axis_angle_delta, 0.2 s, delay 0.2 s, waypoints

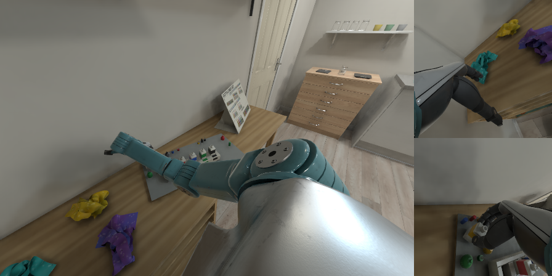R 619 -346 851, -1 0 -100, 42 -91 0, 33, tips 15 23 124, 24 71 125, 7 71 125. L 374 179 914, -6 0 -100, -100 0 6, 96, tips 15 12 123, 21 -106 124, 4 -106 125. Base. Head -60 38. Camera 114 -75 1370, 39 -68 -61, -87 -50 0

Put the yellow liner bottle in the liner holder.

right position: 0.0 0.0 -0.2; rotation: -0.16 -0.65 0.74 0.2; gripper: 2.7; thumb: 0.0 0.3 0.0; index: 0.0 -0.4 0.0; middle: 0.0 -0.4 0.0
left position: 0.0 0.0 0.0; rotation: 0.37 -0.93 0.02 0.4
base: 0.0 -0.1 0.0
